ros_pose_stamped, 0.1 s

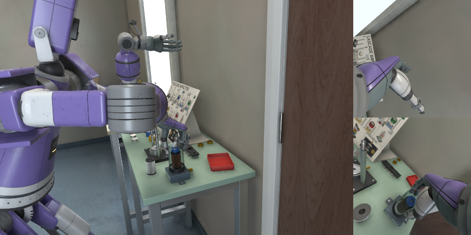R 441 58 114, 0 -1 -100, 85 52 0, 50, tips 13 13 124, 24 79 125, 7 79 125, -10 41 59. L 483 401 498, 94 -33 3, -32 -90 28, 96, tips 15 12 123, 21 -106 124, 4 -106 125, -13 -107 122. Base. Camera 442 -757 473, 1 96 -28, 100 -4 -8
right_pose: {position: {x: 0.4414, y: 0.0576, z: 0.1141}, orientation: {x: 0.489, y: 0.872, z: -0.003, w: 0.003}}
right_gripper: {position: 0.0502}
right_thumb: {thumb_x: 0.0132, thumb_y: 0.0134, thumb_z: 0.1244}
right_index: {index_x: 0.0239, index_y: 0.0786, index_z: 0.1251}
right_middle: {middle_x: 0.0066, middle_y: 0.0786, middle_z: 0.1250}
right_ring: {ring_x: -0.0101, ring_y: 0.0406, ring_z: 0.0594}
left_pose: {position: {x: 0.4831, y: 0.4006, z: 0.4983}, orientation: {x: 0.695, y: -0.017, z: 0.685, w: 0.219}}
left_gripper: {position: 0.0960}
left_thumb: {thumb_x: 0.0150, thumb_y: 0.0120, thumb_z: 0.1231}
left_index: {index_x: 0.0211, index_y: -0.1056, index_z: 0.1242}
left_middle: {middle_x: 0.0040, middle_y: -0.1062, middle_z: 0.1253}
left_ring: {ring_x: -0.0126, ring_y: -0.1069, ring_z: 0.1215}
base: {forward: 0.0000, left: 0.0000, turn_left: 0.000}

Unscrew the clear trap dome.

right_pose: {position: {x: 0.4407, y: 0.0568, z: 0.1142}, orientation: {x: 0.301, y: 0.954, z: -0.001, w: -0.002}}
right_gripper: {position: 0.0356}
right_thumb: {thumb_x: 0.0169, thumb_y: 0.0524, thumb_z: 0.1135}
right_index: {index_x: 0.0218, index_y: 0.0571, index_z: 0.1204}
right_middle: {middle_x: 0.0062, middle_y: 0.0586, middle_z: 0.1189}
right_ring: {ring_x: -0.0101, ring_y: 0.0416, ring_z: 0.0574}
left_pose: {position: {x: 0.4827, y: 0.4002, z: 0.4985}, orientation: {x: 0.695, y: -0.017, z: 0.685, w: 0.218}}
base: {forward: -0.0001, left: -0.0002, turn_left: 0.000}
